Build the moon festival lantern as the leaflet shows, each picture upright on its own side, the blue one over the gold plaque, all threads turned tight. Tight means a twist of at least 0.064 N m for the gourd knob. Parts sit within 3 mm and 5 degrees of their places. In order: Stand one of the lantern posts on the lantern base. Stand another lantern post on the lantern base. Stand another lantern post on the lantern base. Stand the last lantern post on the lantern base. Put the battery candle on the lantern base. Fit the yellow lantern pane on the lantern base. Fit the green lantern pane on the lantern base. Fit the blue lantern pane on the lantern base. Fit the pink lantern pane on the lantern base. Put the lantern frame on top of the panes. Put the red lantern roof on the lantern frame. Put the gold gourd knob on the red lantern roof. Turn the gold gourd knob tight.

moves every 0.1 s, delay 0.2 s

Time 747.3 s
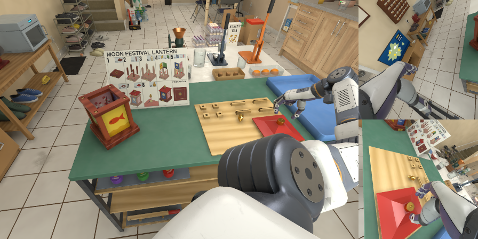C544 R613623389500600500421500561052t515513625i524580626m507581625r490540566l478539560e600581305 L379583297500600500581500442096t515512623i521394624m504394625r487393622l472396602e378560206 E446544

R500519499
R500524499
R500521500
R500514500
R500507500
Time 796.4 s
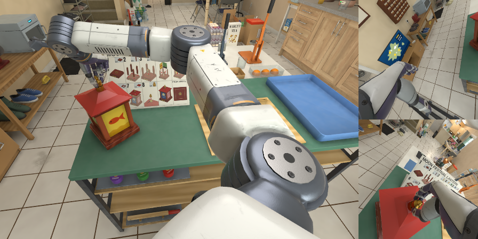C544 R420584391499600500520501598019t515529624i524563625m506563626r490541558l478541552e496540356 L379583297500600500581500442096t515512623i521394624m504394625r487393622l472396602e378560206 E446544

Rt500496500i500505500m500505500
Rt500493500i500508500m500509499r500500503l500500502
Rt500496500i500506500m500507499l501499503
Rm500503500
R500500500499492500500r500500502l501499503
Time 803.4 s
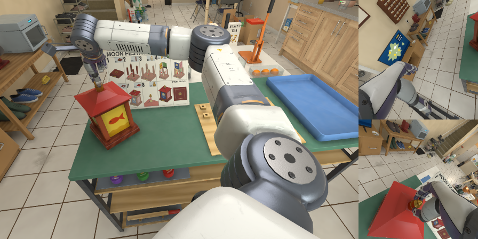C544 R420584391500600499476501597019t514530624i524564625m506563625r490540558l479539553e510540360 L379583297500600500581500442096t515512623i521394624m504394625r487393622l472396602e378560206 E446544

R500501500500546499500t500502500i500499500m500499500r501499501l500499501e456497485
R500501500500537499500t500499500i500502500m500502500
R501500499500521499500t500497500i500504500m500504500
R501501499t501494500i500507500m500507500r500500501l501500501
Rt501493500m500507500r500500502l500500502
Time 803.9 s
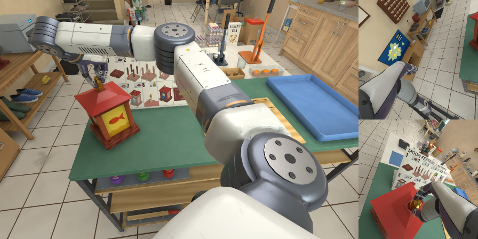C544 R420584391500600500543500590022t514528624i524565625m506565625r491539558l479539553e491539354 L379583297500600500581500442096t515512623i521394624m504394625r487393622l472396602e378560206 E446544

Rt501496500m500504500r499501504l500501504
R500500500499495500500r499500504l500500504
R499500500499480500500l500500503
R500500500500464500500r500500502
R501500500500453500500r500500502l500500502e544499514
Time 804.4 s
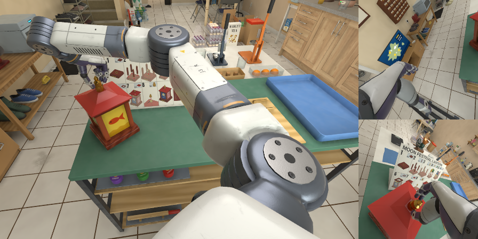C544 R420584391500600499540501592035t515522624i524571625m506572625r490540563l479539557e494539355 L379583297500600500581500442096t515512623i521394624m504394625r487393622l472396602e378560206 E446544

R502500500500447500500r500500502
R501500500499445501500i499500500
R500499500499446501500r500501501
R500499500500449501500e529507505
R500500500500451501500
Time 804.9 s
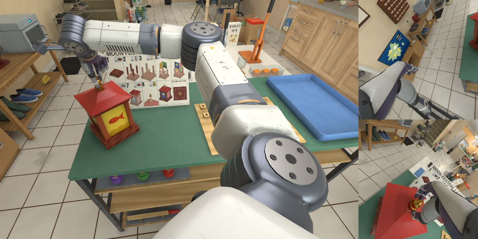C544 R420583391501600499452501588035t515522624i524572625m506572625r490540565l478539559e516541361 L379582297500600500581500442096t515512623i521394624m504394625r487393622l472396602e378560206 E446544

R500500500499453501500
R500501501499454501500
R499500501499455501500
R499500501499454501500
R499500500500454501500
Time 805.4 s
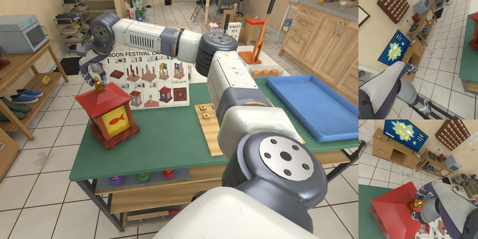C544 R421585391501600500402501519035t515522624i523572625m506572625r490540566l478539559e519547362 L379584297500600500581500442096t515512623i521394624m504394625r487393622l472396602e378561206 E446544

R500500500500456501500
R500500499500462500500
R500499499500477500500
hold
hold
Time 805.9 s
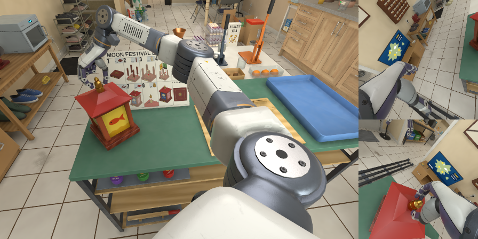C544 R420585391500600500416500446035t515522624i523572625m506572625r490540566l478539559e501549358 L379584297500600500581500442096t515512623i521394624m504394625r487393622l472396602e378560206 E446544

Rt500506500i500493500m500493500
Rt500501500i500498500m500499500
R499501500t501507499i500497499m500497499r500500499l501500499
Rt500504500i500495500m500495500r500499500l501500500
Rt500503500i500496500m500496500
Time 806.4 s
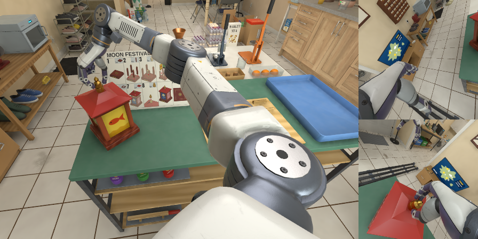C544 R421585391500600500417500444028t515526624i523568625m506569625r490540566l479539559e501549358 L379584297500600500581500442096t515512623i521394624m504394625r487393622l472396602e378560206 E446544

Rt500497501i500497501m500496501r500500501l500500501
Rt500497500i500496500m500496500
Rt500502500i500499500m500499500
Rt501511497i500496498m500497498r500500498l500500498
Rt501519495i499494497m499494497r500500497
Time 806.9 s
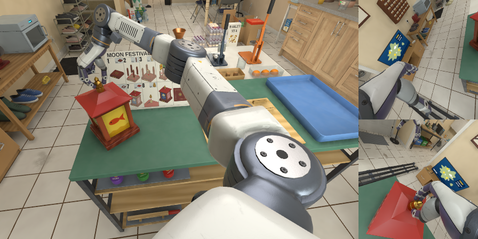C544 R420585391500600500417500444022t515525624i523562626m506563625r490540566l479539560e501549358 L379584297500600500581500442096t515512623i521394624m504394625r487393622l472396602e378560206 E446544

R500500501500504500500t501519494i499491497m499492496r500500497l501500497
R500500501500521500500m499491497r500500497e527499507
R500500500500538500500r500500497l501500497
R501500499500545500500m500491497r500500497
R501501500500546500500r500500497l500500498
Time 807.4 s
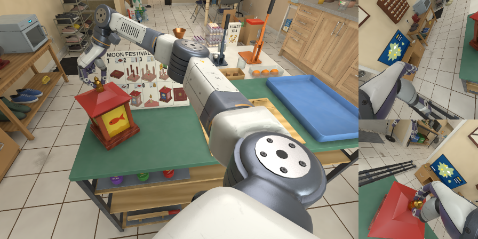C544 R421585391501600500407501463018t515530624i524562625m505563625r490540562l479539556e511548361 L379584297500600500581500442096t515512623i521394624m504394625r487393622l472396602e378560206 E446544

R500501500500546500500r500500497l500500498e524490502
R499501500500546500500
R499501500500546500500m500491496r500501498l500501498
R500501500500546500500e494487498
R500501500500547500500
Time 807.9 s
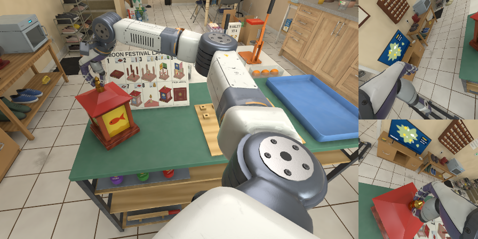C544 R421585391501600500410501544018t515530624i524562625m506563625r491540558l479539553e521544362 L379584297500600500581500442096t515512623i521394624m504394625r487393622l472396602e378560206 E446544

R500501500501545500500i498491497r499501499l500501499
R499501501501537500500
R500501501500527500500
R501501500499522499500t505517495r500502499l500501499
R501500500500521499500
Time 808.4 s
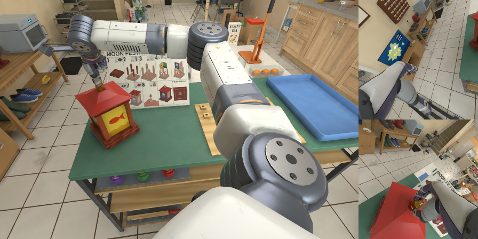C544 R420584391500600500466500594018t513530623i524561624m506563625r490541557l478541551e512539360 L379583297500600500581500442096t515512623i521394624m504394625r487393622l472396602e378560206 E446544

R500501500500521500500e480494495
R500501500500521500500
R500500500500521499500
R500500500500520499500t508518495
R500501500500513500500
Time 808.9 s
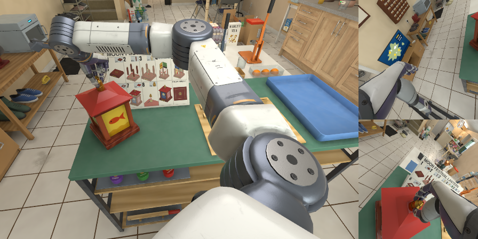C544 R421584391500600500504500600017t511530623i524561624m506563625r490543556l478542550e502538358 L379583297500600500581500442096t515512623i521394624m504394625r487393622l472396602e378560206 E446544

R500500500500505500500t509518495i498494498
hold
hold
hold
Rt504513496i499497499m500492497
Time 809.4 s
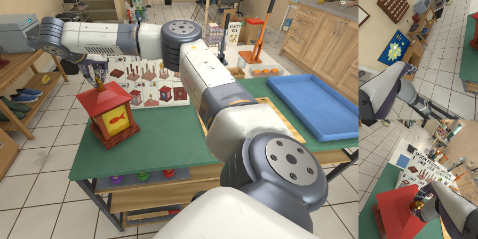C544 R420584391501600500519500598017t515529624i523559624m506564625r490543556l478542550e499538357 L379583297500600500581500442096t515512623i521394624m504394625r487393622l472396602e378560206 E446544

Rt501504499i500499500m500497499
Rt500499500i500501500m500501500
Rt500497500i500503500m500503500
Rt500496500i500505500m500505500
Rt500488500i500515501m500512500r500498504l500498504
Rt500490500i500516500m500510500r500499504l500499503
Rt500494500i500510500r500498507l501498505
Ri500502500
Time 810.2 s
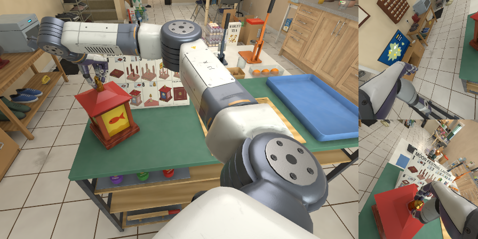C544 R420584391501600500519500598037t514520624i523571625m506573625r490542558l478541553e498538357 L379583297500600500581500442096t515512623i521394624m504394625r487393622l472396602e378560206 E446544

Rm500500501r500500503l500500502
R500499500t501494501i500505501m500506501r500500502l500500502
R500495500t501485500i501516500m500515500r500500502
R500490500l500500502
R500480500i500508500r500500501
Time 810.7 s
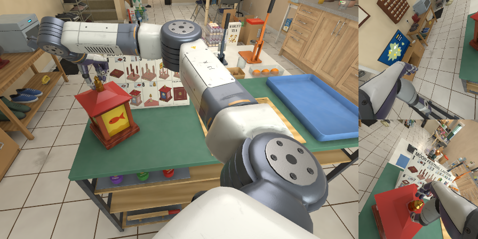C544 R420584391501600500519500598052t515514625i523580625m506580626r490541564l478540557e498537356 L379583297500600500581500442096t515512623i521394624m504394625r487393622l472396602e378560206 E446544

R501471500r500500501l500500501
R505468499500498500500
R510471497500496500500
R521480495500492500500e528489506
R531490493500489500500l501500501
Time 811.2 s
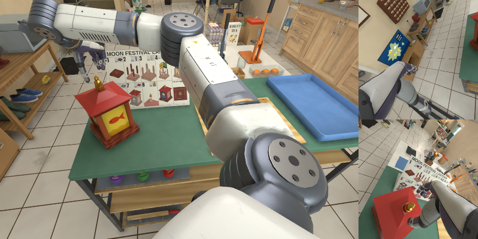C544 R422571391501600500517500598074t515502624i524591625m506591625r490540566l478540559e501532356 L379583297500600500581500442096t515512623i521394624m504394625r487393622l472396602e378560206 E446544

R539496491499486500500
R540498491499485500500
R538500491500485500500
R535500491500486500500
R526500493499490500500
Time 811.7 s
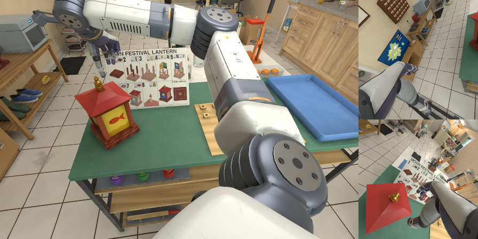C544 R439567386500600500494500600075t515502624i524591625m506591625r490540566l479539560e526534360 L379583297500600500581500442096t515512623i521394624m504394625r487393622l472396602e378560206 E446544

R516500496499494500500
R507500498
R501500500500499499500
R499500500
hold
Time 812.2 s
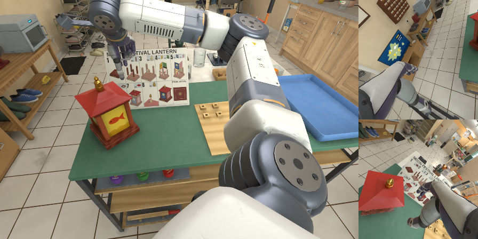C544 R450567384500600500481500598075t515502624i524591625m506591625r490540566l479539560e536536360 L379583297500600500581500442096t515512623i521394624m504394625r487393622l472396602e378560206 E446544

hold
hold
hold
hold
hold
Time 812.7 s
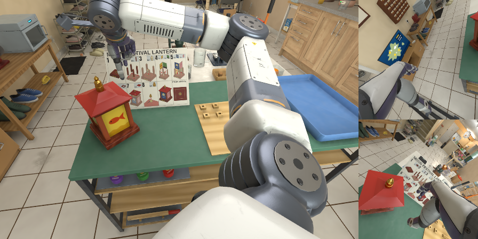C544 R450567384501600500481500598075t515502624i524591625m506591625r490540566l479539560e536536360 L379583297500600500581500442096t515512623i521394624m504394625r487393622l472396602e378560206 E446544

hold
hold
hold
hold
hold
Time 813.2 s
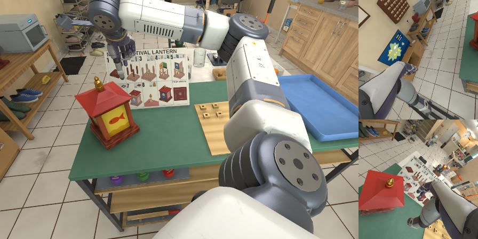C544 R450567384501600500481500598075t515502624i524591625m506591625r490540566l479539560e536536360 L379583297500600500581500442096t515512623i521394624m504394625r487393622l472396602e378560206 E446544

done
